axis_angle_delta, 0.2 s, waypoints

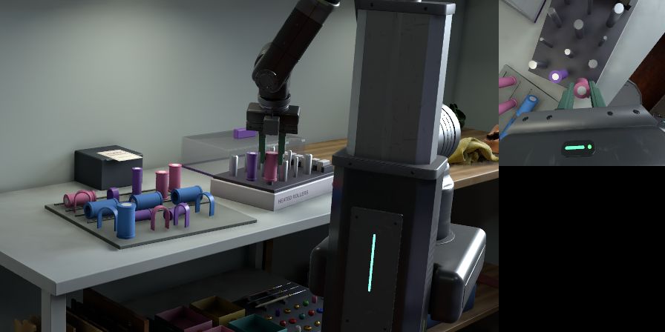R 252 353 110, 26 7 -96, 27 -96 0, 27. Base. Camera -1404 -274 514, 90 37 -23, 39 -92 6

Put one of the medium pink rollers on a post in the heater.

position: 0.0 -0.1 -1.1; gripper: 4.3
base: 0.0 0.0 0.0
